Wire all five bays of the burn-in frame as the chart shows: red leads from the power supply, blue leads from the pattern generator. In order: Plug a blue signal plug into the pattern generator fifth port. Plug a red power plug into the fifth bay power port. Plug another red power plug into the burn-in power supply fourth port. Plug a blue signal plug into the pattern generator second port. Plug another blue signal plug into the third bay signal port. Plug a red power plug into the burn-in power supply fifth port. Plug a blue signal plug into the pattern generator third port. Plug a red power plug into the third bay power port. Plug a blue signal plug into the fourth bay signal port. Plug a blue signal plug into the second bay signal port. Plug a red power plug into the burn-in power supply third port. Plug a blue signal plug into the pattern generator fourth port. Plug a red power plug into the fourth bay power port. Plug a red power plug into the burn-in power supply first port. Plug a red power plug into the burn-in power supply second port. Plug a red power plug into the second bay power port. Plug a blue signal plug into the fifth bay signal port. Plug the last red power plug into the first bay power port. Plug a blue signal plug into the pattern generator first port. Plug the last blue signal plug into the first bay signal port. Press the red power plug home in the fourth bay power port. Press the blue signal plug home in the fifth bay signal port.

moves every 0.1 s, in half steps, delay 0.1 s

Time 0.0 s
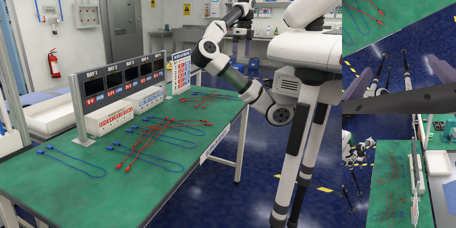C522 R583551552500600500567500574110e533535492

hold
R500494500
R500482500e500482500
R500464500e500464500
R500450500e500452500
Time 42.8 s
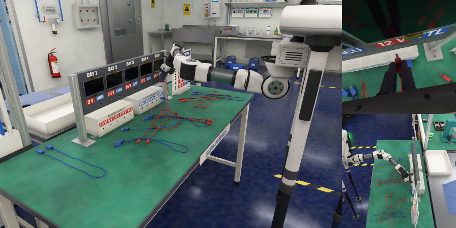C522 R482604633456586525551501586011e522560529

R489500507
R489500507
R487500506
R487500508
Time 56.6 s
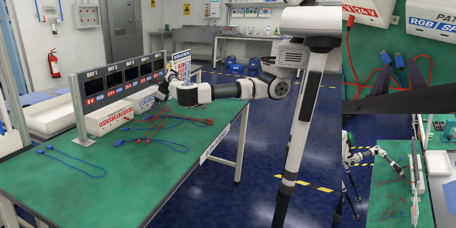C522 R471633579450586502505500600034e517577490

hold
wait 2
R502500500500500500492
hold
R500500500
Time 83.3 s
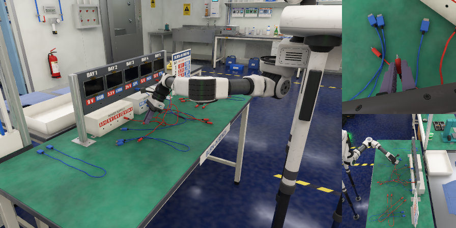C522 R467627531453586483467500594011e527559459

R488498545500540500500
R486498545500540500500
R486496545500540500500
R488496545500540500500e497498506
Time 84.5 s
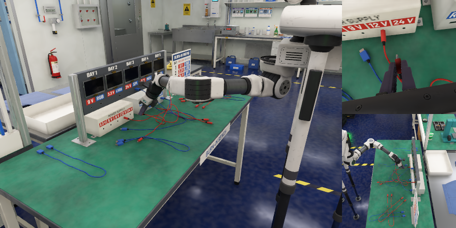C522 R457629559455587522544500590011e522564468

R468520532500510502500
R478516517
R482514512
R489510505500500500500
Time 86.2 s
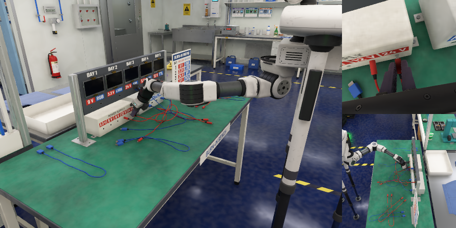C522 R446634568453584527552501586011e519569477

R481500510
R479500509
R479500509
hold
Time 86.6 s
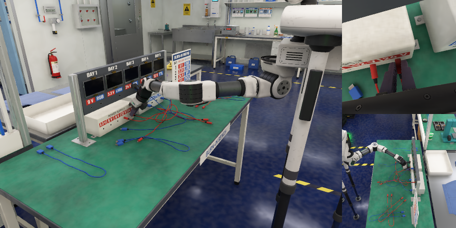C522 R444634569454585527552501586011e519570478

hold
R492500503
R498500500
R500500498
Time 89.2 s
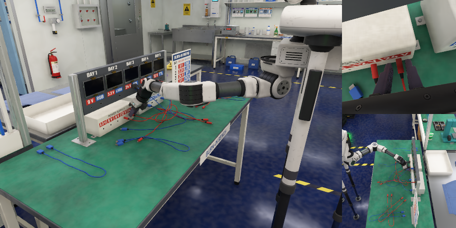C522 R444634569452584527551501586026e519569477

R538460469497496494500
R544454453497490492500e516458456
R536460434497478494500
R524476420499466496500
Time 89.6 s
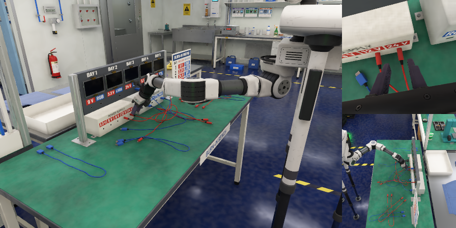C522 R452626562455586524547500588034e522562469

R509488408500460498500
R500494405500458498500e522482456
R493496412500458500500e518482466
R489498426500458500500
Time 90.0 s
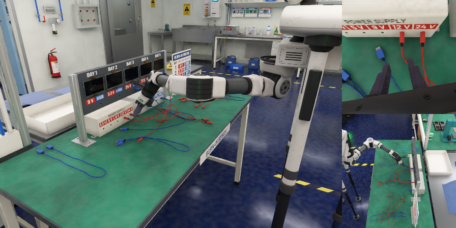C522 R453624544451586511522500598034e527558459

R487500430500458500500
R485500430500460500500
R483500425500460500500e508494487
R481502423500458500500e507492489
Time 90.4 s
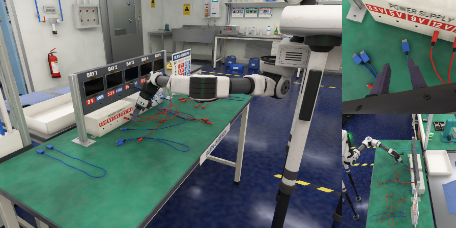C522 R451624531449586498497500600034e528558457

R479502423500458498500e505494493
R481502425500460498500e505498493
R483504429500460500500
R484510437500460500500
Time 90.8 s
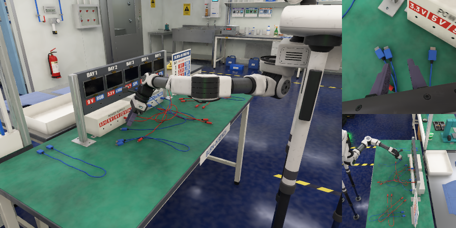C522 R447624514453587483466500594034e529557454

R478524447500464500500
R477536455500470500500
R480542467500476500500
R484534482500482500500e488516519
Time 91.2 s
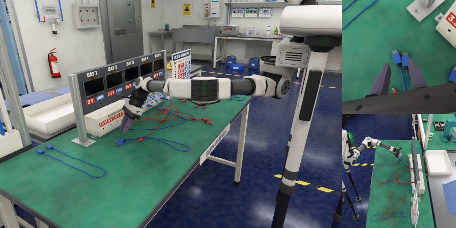C522 R443629504458586472444500583034e528562456

R491520493
hold
hold
hold
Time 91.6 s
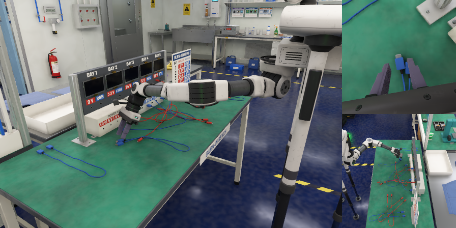C522 R441633502460586470440500580034e527563457

hold
R500500500500500500495
hold
hold
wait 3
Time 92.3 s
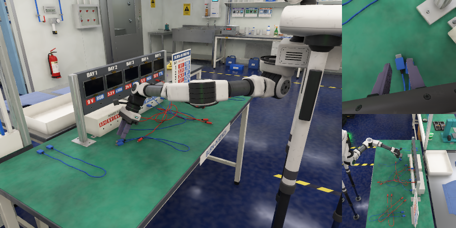C522 R441633502460586470440500580029e527563457

R494504497
R487512490
R482520486500498500500
R480526483
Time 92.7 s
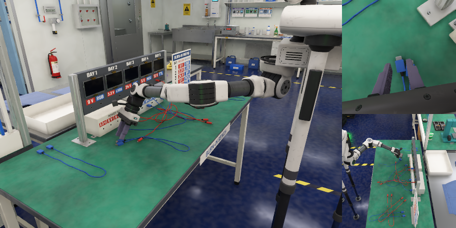C522 R440634501460586470440500580029e527564458

R484526486
R489526491
R498520500
R507516505
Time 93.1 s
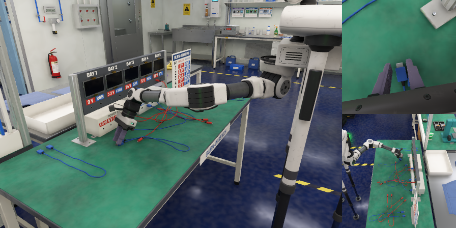C522 R437640499460586469439500579029e526568459

R513510510
R517506512
R517506512500500498500
R511508509
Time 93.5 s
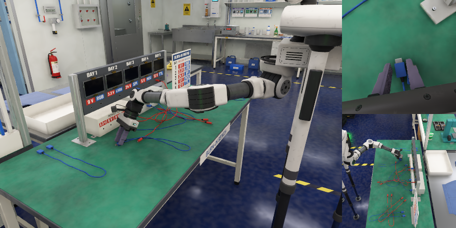C522 R439640501459586469439500579029e526568458

R505506505500500498481
hold
hold
hold
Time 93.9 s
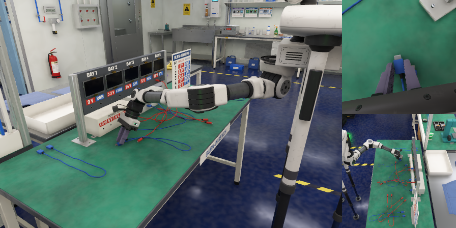C522 R440640501459586469439499579020e526568458

hold
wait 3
R507492505500506498500e502486496
R516476514500512498500e505474491
R529452530500522500500
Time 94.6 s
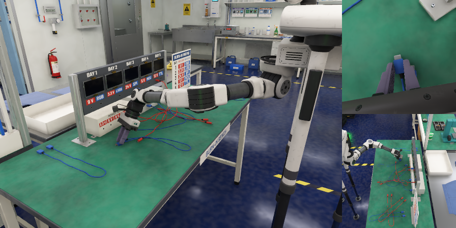C522 R440640502460586470440500580019e527567458

R538436547500528500500
R548440567498530500500e509464489
R552450587500530500500e499466508
R552462597500528500500e494472517
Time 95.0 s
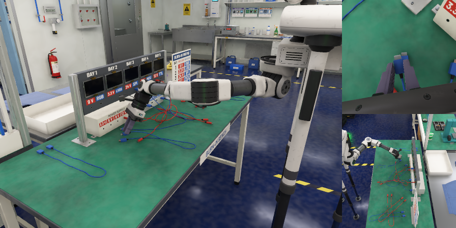C522 R447629510455586477454500589019e529560455

R552466601500528498500e489478527
R554470601500528498500e486482532
R554470601500528500500e486482534
R554470601500528500500e485484536
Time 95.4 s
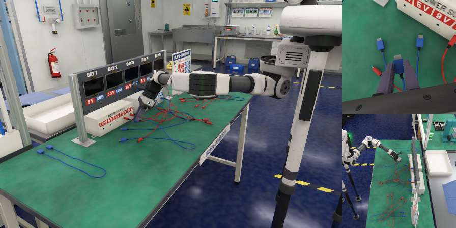C522 R458622530452587486473500596019e527555459

R554468601500528500500e485482540
R554470601500528500500e484484544
R554468601500526500500e484486548
R554470599500526500500e483490554
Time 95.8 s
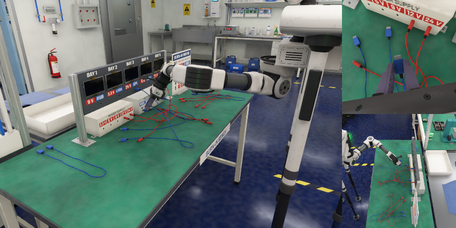C522 R470615553450586497494500600019e523551470

R554468601500528500500e485488557
R556470602500528500500e487486559
R556468602500528500500e488486561
R556468602500528498500e490488563
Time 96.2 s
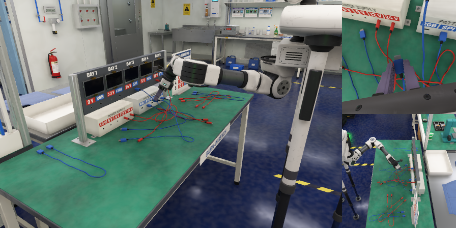C522 R481609573450586506513501599019e520549482

R556472602500528498500e492490565
R550480603502530500500e493494570
R542496600502532500500
R516534583500528500500
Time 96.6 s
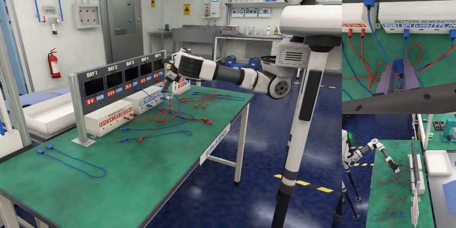C522 R491604593453587516532500595019e519548495

R490574563500520500500
R468600544500516500500e490558531
R460604531502514500500e493554525
R455598525502512502500
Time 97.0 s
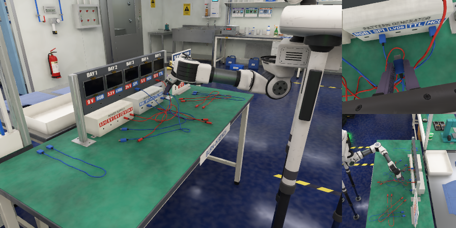C522 R489618605456587522546501589019e517558503

R455588525502510502500
R457562523
R461532519500502500500
R468508514
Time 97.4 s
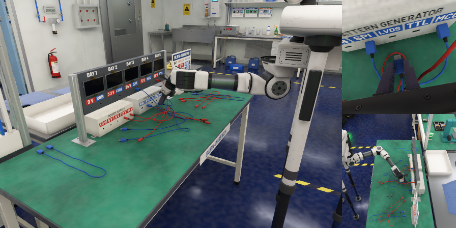C522 R481634610457587525551500586019e517567508

R476502513
R485500506
hold
R500500500
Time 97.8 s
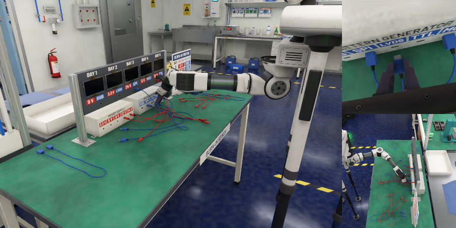C522 R476634612457587525551500586019e517568510

hold
hold
R494496503502500500500e500494498
R487492506504502502500e500494498
R485492508504502502500
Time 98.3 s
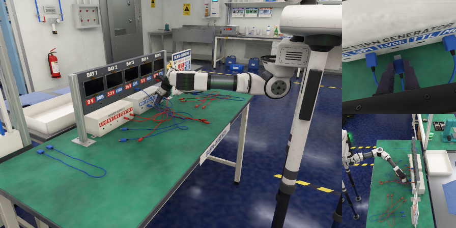C522 R476633613457586526551500586019e517568510

R487498508
R487498508
R487498506
R487500506
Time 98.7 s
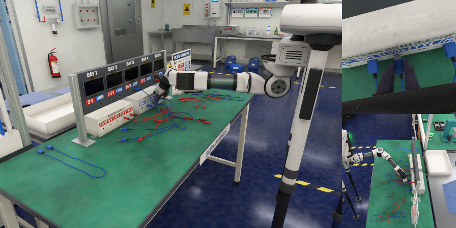C522 R473633615456586527552499586019e517567511

R485500508
R485500510
R482500512
R480500512
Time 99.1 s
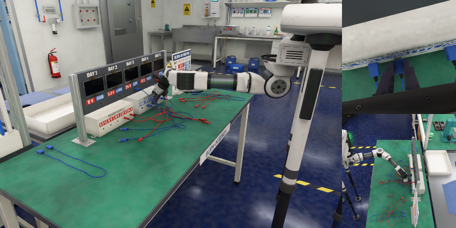C522 R471633615457587526551500586019e517568514

R482500512
hold
R487500508
R493500505
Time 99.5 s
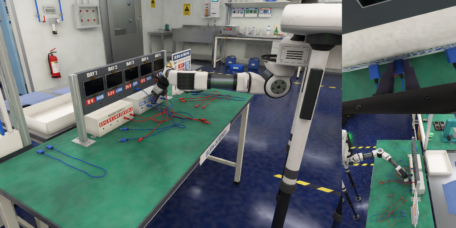C522 R471633616458587525552500586019e518568514

R500500500
R502500500
Re499496494
hold
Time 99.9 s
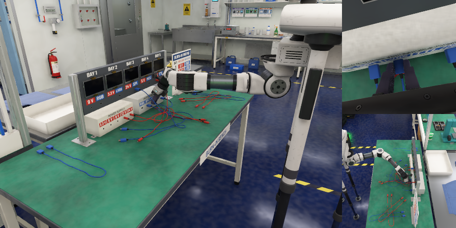C522 R471633616456586527552499586019e517568513

hold
hold
R500500500500500500515
hold
hold
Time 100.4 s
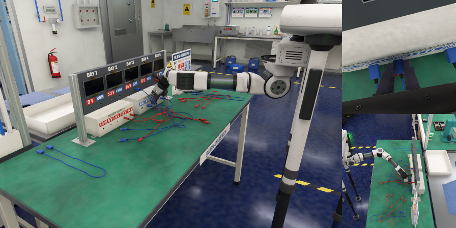C522 R471633616456586527552499586019e517568513

hold
R500500500
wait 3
R509486495500500500492
R518470488
R533442480e498462469
